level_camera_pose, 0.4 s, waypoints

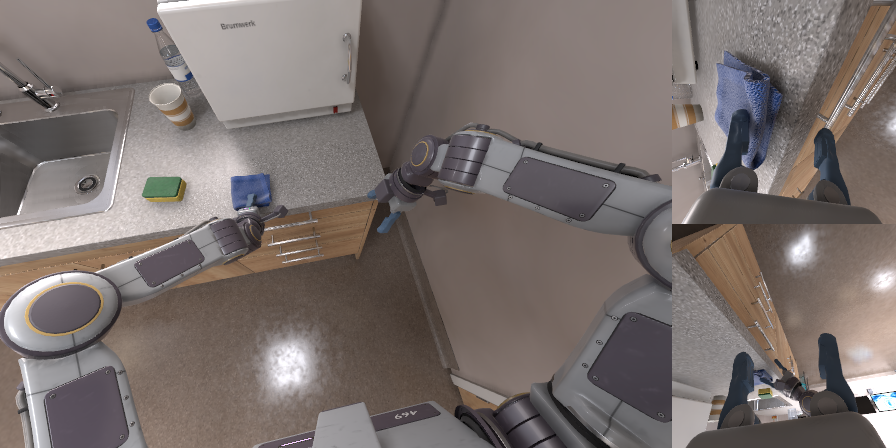R 95 477 235, -37 93 -7, 20 0 -98, 72. L -224 600 292, -15 69 71, 13 72 -68, 72. Base. Camera 1508, 0 92 39, 100 0 0
R524619309463593493520500402072 L444650323485569571513572432072 B500500500

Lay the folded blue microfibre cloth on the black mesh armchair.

L445653318483544588508590457063
